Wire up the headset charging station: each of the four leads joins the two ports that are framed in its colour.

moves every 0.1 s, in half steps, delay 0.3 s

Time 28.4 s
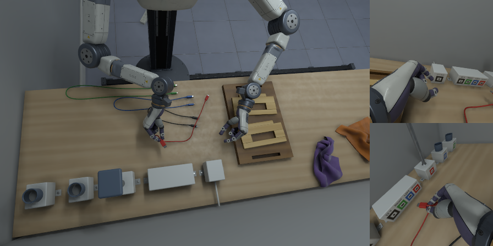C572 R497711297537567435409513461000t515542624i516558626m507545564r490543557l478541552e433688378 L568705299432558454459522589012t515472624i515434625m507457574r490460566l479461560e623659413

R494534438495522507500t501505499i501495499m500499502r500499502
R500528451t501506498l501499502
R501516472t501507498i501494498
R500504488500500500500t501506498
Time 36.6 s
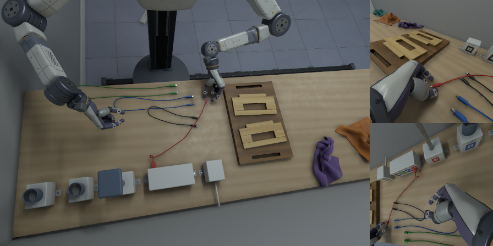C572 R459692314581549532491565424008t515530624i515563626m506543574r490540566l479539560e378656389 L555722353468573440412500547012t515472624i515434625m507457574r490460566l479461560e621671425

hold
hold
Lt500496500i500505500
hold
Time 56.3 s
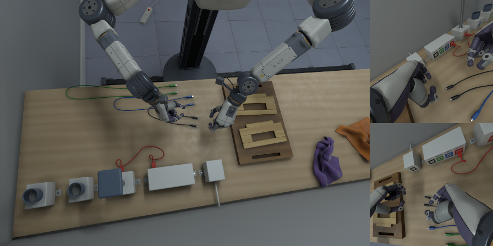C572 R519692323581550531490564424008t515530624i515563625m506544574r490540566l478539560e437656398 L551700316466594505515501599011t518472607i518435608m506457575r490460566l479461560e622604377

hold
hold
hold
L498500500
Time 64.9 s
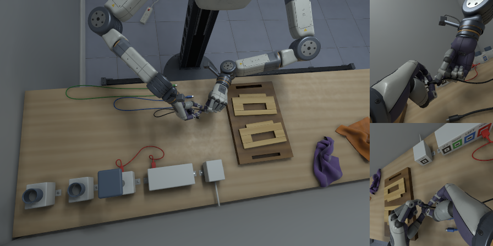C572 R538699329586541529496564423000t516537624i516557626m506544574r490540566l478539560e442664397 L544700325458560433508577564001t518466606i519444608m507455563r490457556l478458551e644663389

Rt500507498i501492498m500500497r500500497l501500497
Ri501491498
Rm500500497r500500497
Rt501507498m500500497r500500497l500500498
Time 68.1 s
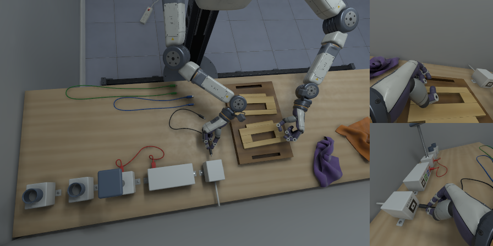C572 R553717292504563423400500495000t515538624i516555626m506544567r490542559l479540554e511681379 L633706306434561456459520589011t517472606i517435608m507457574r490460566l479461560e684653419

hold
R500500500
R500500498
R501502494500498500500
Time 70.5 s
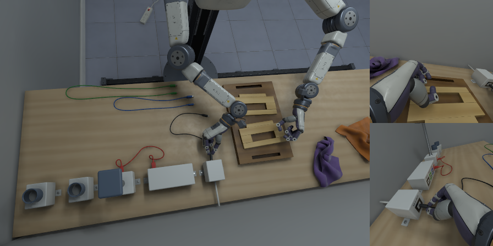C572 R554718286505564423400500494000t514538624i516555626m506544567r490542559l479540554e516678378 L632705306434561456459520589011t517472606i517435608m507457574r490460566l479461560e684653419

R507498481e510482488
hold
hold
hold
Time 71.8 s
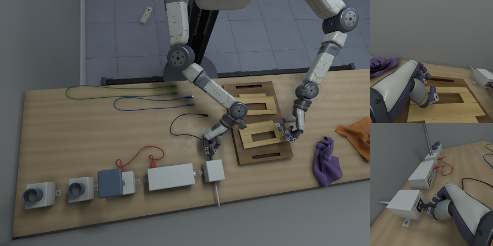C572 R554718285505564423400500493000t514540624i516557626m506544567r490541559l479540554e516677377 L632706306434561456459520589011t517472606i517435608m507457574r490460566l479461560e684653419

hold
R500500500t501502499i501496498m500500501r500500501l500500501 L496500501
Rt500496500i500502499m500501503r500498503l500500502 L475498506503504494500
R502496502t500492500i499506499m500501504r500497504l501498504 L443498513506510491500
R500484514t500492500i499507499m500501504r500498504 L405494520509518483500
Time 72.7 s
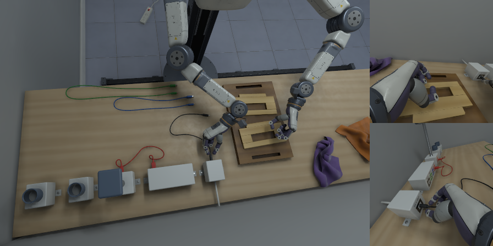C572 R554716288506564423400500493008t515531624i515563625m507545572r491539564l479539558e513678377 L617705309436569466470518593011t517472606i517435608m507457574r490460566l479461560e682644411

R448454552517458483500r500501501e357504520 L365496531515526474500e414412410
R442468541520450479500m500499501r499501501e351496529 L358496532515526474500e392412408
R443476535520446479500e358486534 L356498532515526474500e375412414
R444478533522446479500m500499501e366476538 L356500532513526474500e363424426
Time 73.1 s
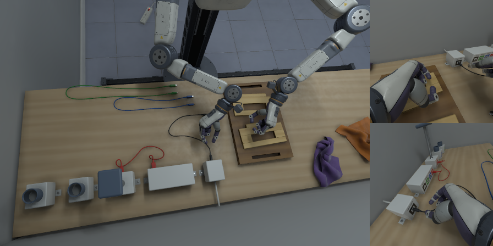C572 R549706298520568429402507479009t515530624i515563625m507545573r491540565l479539559e498681378 L595705315443580479485515598011t517472606i517435608m507457574r490460566l479461560e674633399

R446480531522446479500e374466539 L359502530513526474500e366450440
R448480530522448477500 L373524529512522476500e390498457
R451480528520448477500 L392548524511518482500e414548467
R451482528522448477500 L432564517508510489500e453576480
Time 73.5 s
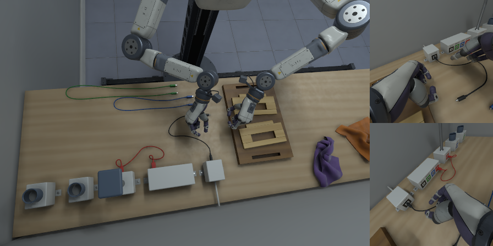C572 R540702306550571451417524450008t515530624i515563625m507544574r490540566l478539559e471679384 L569706322456590496504507600011t517472606i517435608m507457574r490460566l479461560e652617383

R451482528522446479500 L466554506e485576493
R451482528522446479500 L493536503
R451480528520448477500
R451480528520450477500
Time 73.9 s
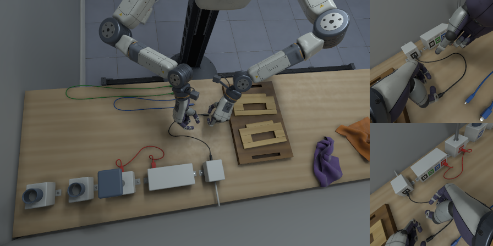C572 R530698314573566486446545429008t515530624i515563625m507544574r490540566l478539559e447667394 L550715326467594506515499599011t517472606i517435608m507457574r490460566l479461560e634625376

R451482526520454479500
R462486522515462484500
R475490516510472490500
R488494510505484493500
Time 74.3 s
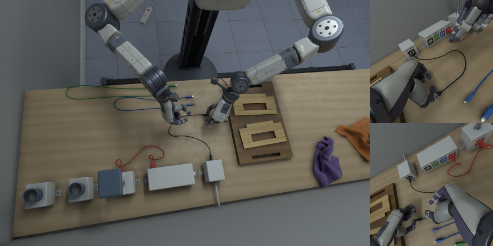C572 R521694320581555519477560423008t515530624i515563625m507544574r490540566l478539559e439661398 L551717326466594505515500599011t517472606i517435608m507457574r490460566l479461560e635629376

hold
hold
hold
L515500507500494500500e525516508
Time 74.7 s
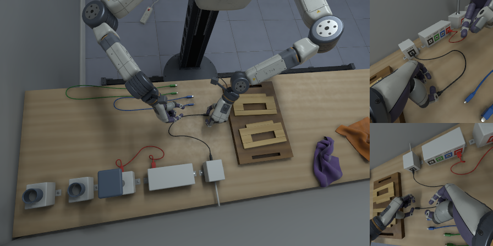C572 R518692323581549532491564424008t515530624i515563625m507544574r490540566l478539559e438660398 L551717326466594505515500599011t517472606i517435608m507457574r490460566l479461560e635629376

L534500514498488500500e548530516
L556500526498480500500e565530523
L566502530498478500500e565522525
L558500526500480500500
L539502519500486500500
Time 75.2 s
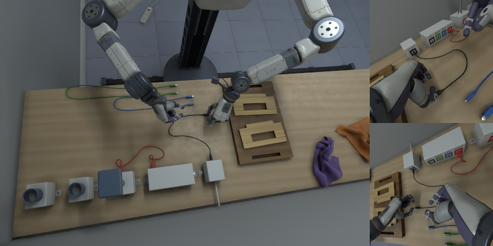C572 R518692323581549532491564424008t515530624i515563625m507544574r490540566l478539559e438660399 L554717328466594503510500599011t517472606i517435608m507457574r490460566l479461560e642632379

L519500509
hold
hold
hold
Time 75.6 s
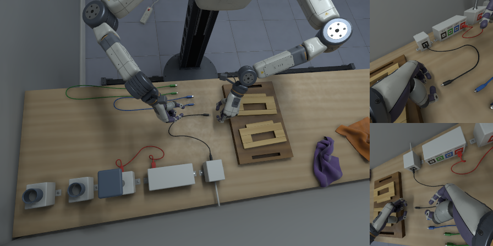C572 R518692323581549532491564424008t515530624i515563625m507544574r490540566l478539559e438660398 L564717332466594499499501600011t517472606i517435608m507457574r490460566l479461560e649634382

L486508500
L472518499502500500500
L459530501
L455534500
L457536501500502500500e457528489
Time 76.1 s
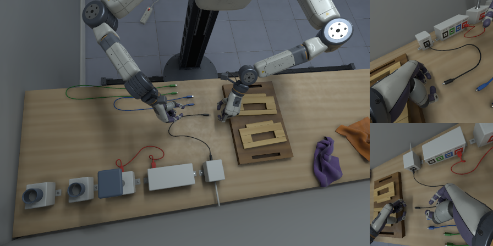C572 R518692323581549532491564424008t515530624i515563625m507544574r490540566l478539559e438660398 L564718332466594498498501600011t517472606i517435608m507457574r490460566l479461560e650635382

L464534500
L476528500
L484520499
L494510499
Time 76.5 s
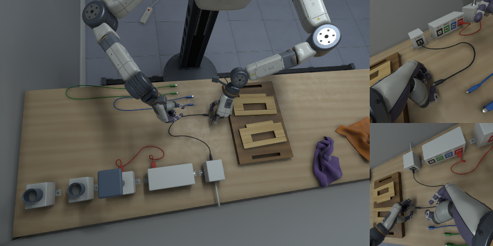C572 R518692323581549532491564424008t515530624i515563625m507544574r490540566l478539559e438660398 L555724332466594500499500600011t517472606i517435608m507457574r490460566l479461560e641641379

L498504500
hold
hold
Lt500495500i501505500
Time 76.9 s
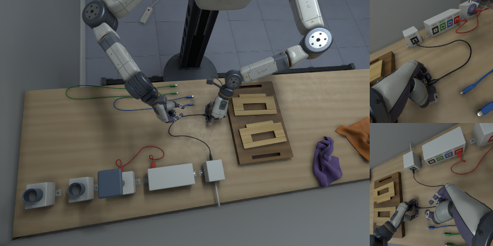C572 R518692323581549532491564424008t515530624i515563625m507544574r490540566l478539559e438660398 L552728332466594500499500600011t517472606i517435608m507457574r490460566l479461560e638644379

hold
hold
Li500505500
Lt500499500i500505500
Lt500503500i500505500
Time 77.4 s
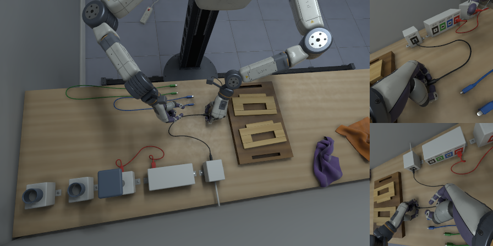C572 R518692323581549532491564424008t515530624i515563625m507544574r490540566l478539559e438660398 L552728332466594500499500600005t518468606i518439608m507457574r490460566l479461560e638644379

Lt500502500i500501500
Lt500498498i500502498m500500499r500500499l500500499
Lt500494498i501504497m500500497r500500497l500500497
Lt500492497i501506496l501500497
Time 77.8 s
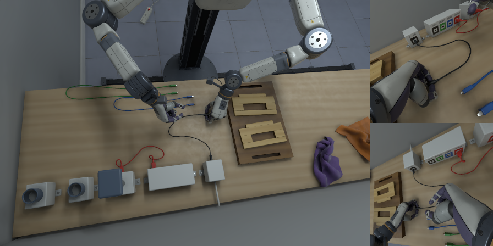C572 R518692323581549532491564424008t515530624i515563625m507544574r490540566l478539559e438660398 L552728332466594500499500600003t518468606i518443608m507457574r490460566l479461560e639644379

L500500500m500500497r500500497
Li501506498m500500497r500500497l501499497
L500492500t501497499i501503499m500500497
L500480500t501498500m500500497r500500497
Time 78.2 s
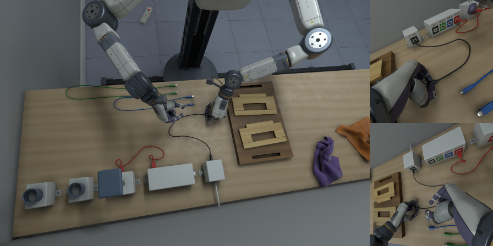C572 R518692323581549532491564424008t515530624i515563625m507544574r490540566l478539559e438660398 L552728332466594500499500600001t517466605i519444607m507457571r490460563l479461557e639644379

L498456498494500501500m500500497r500499497l500500498
L494432497484502501500i500503499m500500497l500499498e514468498
L490424496469504501500m500499498e516474501
R500500500 L485432493457506501500
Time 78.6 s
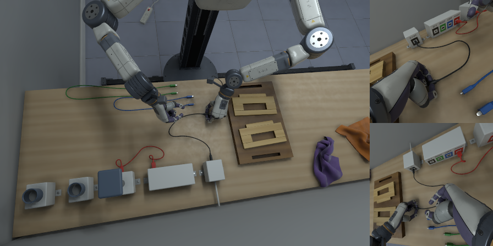C572 R518692323581549532491564424008t515530624i515563625m507544574r490540566l478539559e438660398 L552724332466594499499501600001t518466606i519444607m507456567r491460560l479460554e640642379

L483450493449508503500t500497498r499499499l500499500
L483460491445508503500i501504498m500500499l500499499
R510502500 L485466491442508504500t500495497i501505497r499499499e502542511
R524502502 L483466491442508504500i501506497m500499498r500499498l500500499
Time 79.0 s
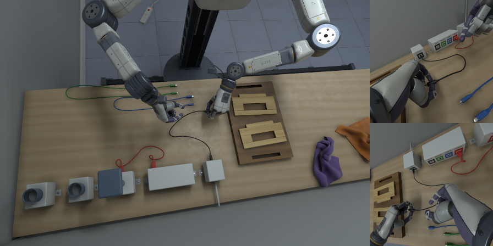C572 R518692323581549532491564424008t515530624i515563625m507544574r490540566l478539559e438660398 L551713331465592481501521598001t518466606i519444608m507456565r491459558l479459553e642639379

R542502505 L481466493442508504500t501494497
R559504508 L483470493447508503500i501507496r500499499
R561504509 L487476494455506502500t501494497e489526504
R548504506 L491482494467504502500t501493497i502508496
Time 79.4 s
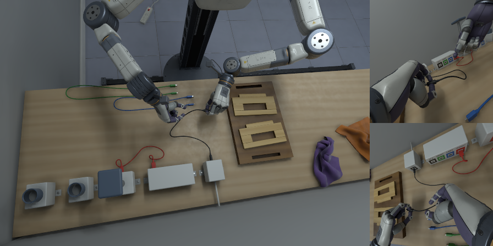C572 R522692323581549532491564424008t515530624i515563625m507544574r490540566l478539559e440661397 L547704327461576448506559581001t517465606i519444607m507455563r490458557l478459552e642648382

R528502503 L495488495481502503500
L496496497492502501500
Lt501494497i500506497r500499499
Lt501496498i500504498
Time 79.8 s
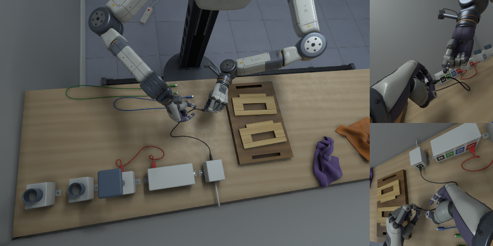C572 R531693325581549532491564424008t515530624i515563625m507544574r490540566l478539559e444664394 L545699326458561433507576565001t518465606i520444608m507455563r490457556l478459551e640652382

Lt501497499i500503499r499500500
Lm500501501r500501501
Li500504498l500500501
R500500502 Lm500501502r500500501
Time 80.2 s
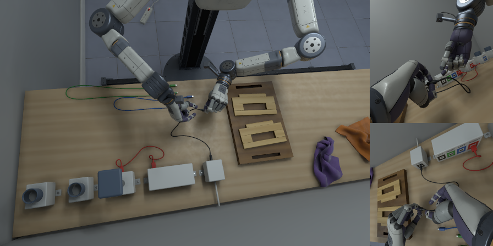C572 R531693325581549532491564424008t515530624i515563625m507544574r490540566l478539559e444664394 L545699325458560433508577564001t518466606i519444608m507455563r490457556l478459551e640653382

R507506505500500498500
R514514511499500494500
R524522514500500490500
R528524515500500490500
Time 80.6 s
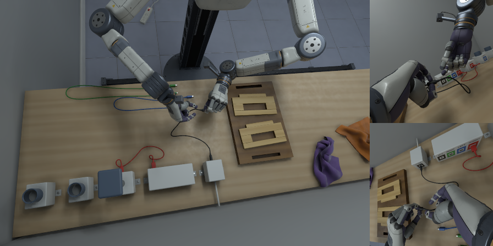C572 R531693325581549532491564424008t515530624i515563625m507544574r490540566l478539559e444664394 L545699325458561433508577564001t518466606i519444608m507456564r490458557l478459552e640653382

R526518513499500494500
R521514510
R511506504
hold
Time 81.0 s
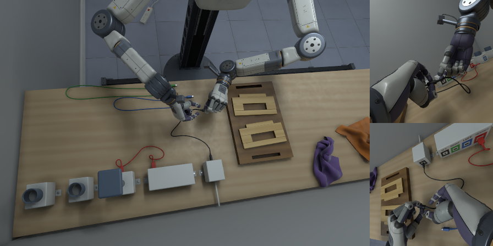C572 R536697327584545532495565424008t515530624i515563625m507544574r490540566l478539559e444666396 L545699325458561433508577564001t518466606i519444608m507456565r490458557l478459552e640653382

hold
R500500500
hold
Rt500504500i500496500
R504502501
Rt500504500
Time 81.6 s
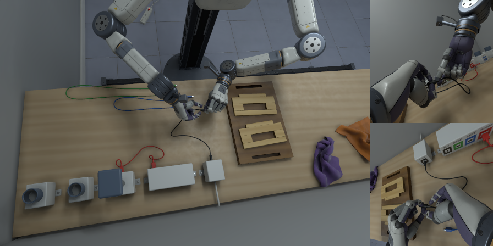C572 R538698328584544532495564423008t515530624i515563625m507544574r490540566l478539559e445668396 L545699325458561433508577564001t518466606i519444608m507456565r490458557l478459552e640653382

Rt500504500i500496500
Rt500504500i500496500
Ri500496500
Rt500504500i501495500
Rt500504500i500501500
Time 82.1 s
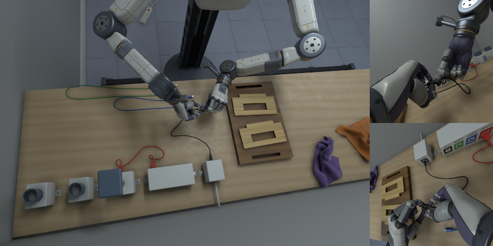C572 R539698328584544532495564423001t515535624i516559625m507543574r490540566l478539559e446668396 L545699325458561433508577564001t518466606i519444608m507456565r490458557l478459552e640653382

Rt500501500i500498500
Rt500505498i501493498m500500499r500500499
Rt501509497i502488497m500500497r500500497l501500497
Rt501510497i502488496 Lt500497499
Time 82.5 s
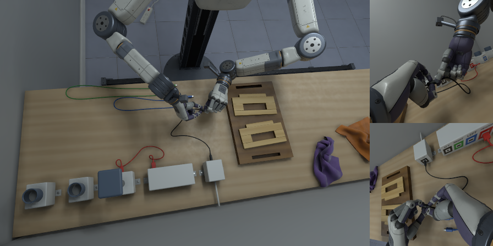C572 R538698328584544532495564423000t515538625i516557626m507543574r490540566l478539559e445668396 L545699325458561433508577564001t518466606i519444608m507456565r490458557l478459552e640653382

Rt501509497i502490496m500500497r500500497 Lt500499499i500502499
Rm500500497r500500497l501501497 L502498502t500501500i500499500
Rt501508498i502491497m500500497 L508490512t500503501i500497500
Rm500500497r500500497 L517480521t500505501i499495500
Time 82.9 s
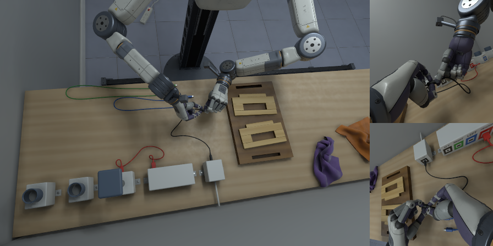C572 R538698328584545532495564423000t515539624i516555626m507543572r490540563l479539557e445668396 L545699325458561433508577564001t518466606i519444608m507456565r490458557l478459552e640652382

R499502496498506502500t501507498i501492498m500500497r500501497l500500498 L544474526502498502500t500507500i499491499m500501503r500502503l500500502
R494504489495514505500m500500497 L573470523505498505500t500503499i499493499m500500506r500502504l500500503e573470523
R487510480490528512500m500500497l500501498 L599482501508496510500m500500506r500502504l501502505e588468533
R482514473487540518500m500501498r500501499 L609498478512496512500i500499500m500500506r500502503l500501503e585470539
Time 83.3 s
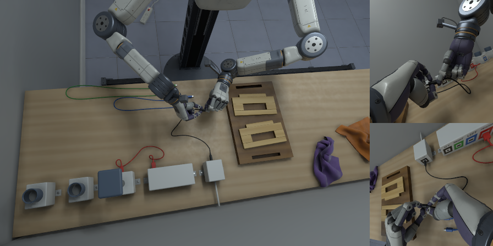C572 R538698328584544532495564423000t515539624i517555626m507544568r490540560l479540554e445668396 L547697328458561433508576564007t518470607i518440608m507456565r490458557l478459552e645651383

R481518468484550522500 L612516460514494513500i500501500r500501503e578482544
R479518466482554523500r500501499 L611520454514494513500l500500502e571484545
R482516464480556523500 L609522454512494512500r500500502e562488543
R482516464480556523500 L610522452512496514500r500500502e557496546
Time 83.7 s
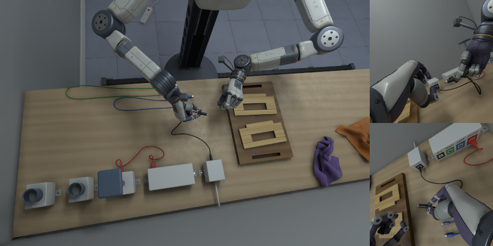C572 R537700324584551516479559422000t515539624i517555626m507544565r490541558l479541553e444668397 L562694328456562435503574568012t518472606i517434607m507456572r490460562l478460557e657647388

R484518465480556523500 L610522452512496514500e556508554
R484518465481556525500 L609522454514494513500r500499501e549518555
R486518465481556525500 L609522454514494513500r500499501l501501501e543530558
R486520463480556523500 L607522454512494512500e536542561
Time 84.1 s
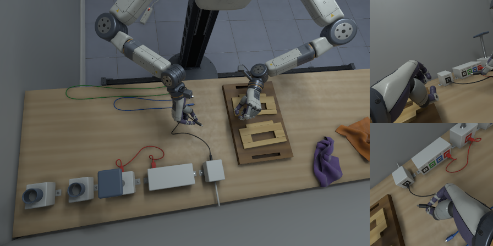C572 R532704316575563481445544429000t515539624i517555626m507545565r490542557l479541552e447672397 L583698320453563438494568574011t518472606i518435607m507457574r490461565l478460558e669645397

R484520463480556523500 L607520454512494512500e526550559
R486520461480556523500 L601520458512494512500e515554553
R485522457481556525500 L581516467508496510500e507548542
R488528451481556525500 L556512479505498505500e501540529
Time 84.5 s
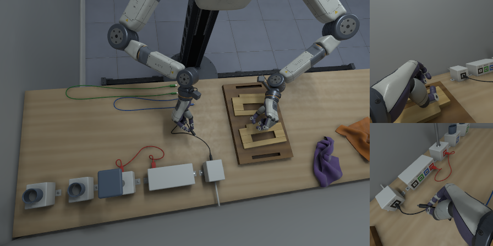C572 R528707308552568449417526450000t515539624i517555626m507545565r490542557l479541552e458679394 L603702311449564442486560579011t518472606i518435607m507457574r490460566l479461559e677650408

R492534440484546522500 L528506489504498503500e499524516
R498540429487534514500 L511502494e499510506
R501536435495520507500 Le498502500
R504528454
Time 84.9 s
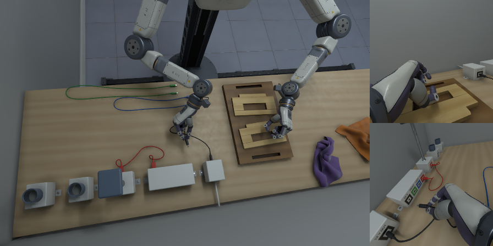C572 R524711300519566427402508481000t515539624i517555626m507545565r490542557l479541552e475685388 L619705305447564445481554582011t518472606i518435607m507457574r490460566l479461560e680659416

R502514476500502502500
R502506490
hold
hold
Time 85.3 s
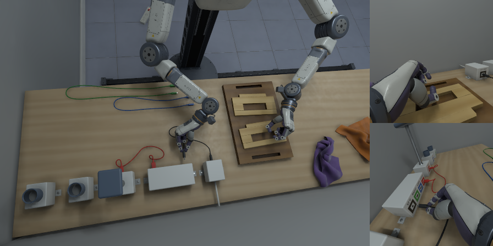C572 R524718287503563422400500497000t515539624i517555626m507545565r490542557l479541552e490684382 L620706304447565445479553582011t518472606i518435607m507457574r490460566l479461560e679660417

hold
R501500496500500498500
R500502490
R500500488
R502502490
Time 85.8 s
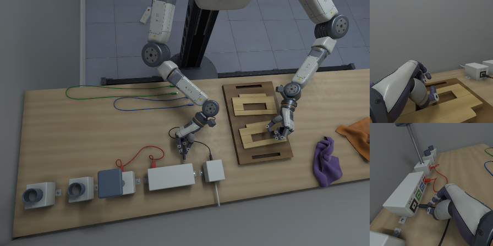C572 R524718287502562422400500497000t515539624i517555626m507545565r490542557l479541552e490684382 L620706304447565445479553582011t518472606i518435607m507457574r490460566l479461560e679660417

R502500490
R504500490
R504498490
R504498490
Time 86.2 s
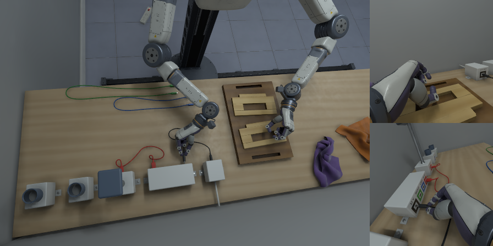C572 R524719285503562422400501497000t515539624i517555626m507545565r490542557l479541552e491683381 L620706304447565445480553582011t518472606i518435607m507457574r490460566l479461560e679660417

hold
hold
hold
R503500492
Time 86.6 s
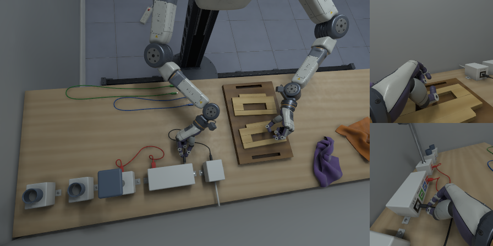C572 R525718283503562422400500497000t515539624i516555626m507545565r490542557l479541552e493683381 L620706304447565445480553582011t518472606i518435607m507457574r490460566l479461560e679660417

R504500489
R505500485
R505502485
R507502483
R508500479
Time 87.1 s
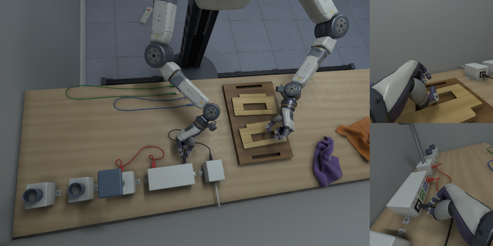C572 R525718283503563422400501497000t515539624i516555626m507545565r490542557l479541552e494682380 L620706304447565445480553582011t518472606i518435607m507457574r490460566l479461560e679660417

R508500477
R508500479
hold
hold
